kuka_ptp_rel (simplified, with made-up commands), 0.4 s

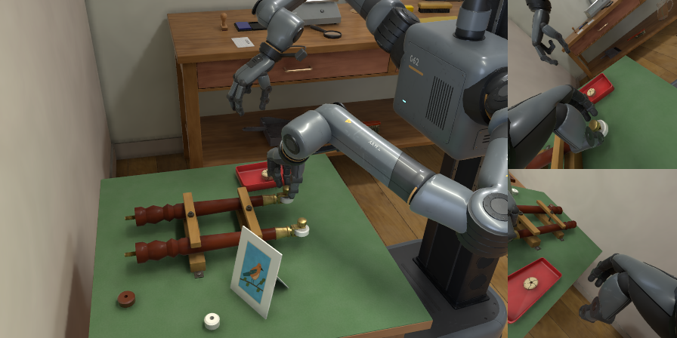R joints 115 103 -112 125 -98 51 -137, 488 -233 852, 1 0 -100, 100 10 1, 47, tips 16 15 124, 26 79 125, 6 79 125, -13 40 67. L joints 51 55 -47 119 91 -67 -23, 484 29 771, 0 0 -100, -1 100 0, 31, tips 17 -23 123, 26 -69 124, 6 -70 124, -13 -40 63. Torso joints 449. Base. Camera 844 870 1422, -26 -79 -55, -95 31 0

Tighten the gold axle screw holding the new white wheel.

L: PTP_REL {A1 0.71, A2 -1.17, A3 -0.56, A4 -0.58, A5 -0.67, A6 -0.05, A7 0.72}
L: GRIP(29.9)
L: SET_thumb({thumb_x -0.1, thumb_y -1.3, thumb_z 0.5})
L: SET_ring({ring_x 0.1, ring_y -0.1, ring_z 1.1})
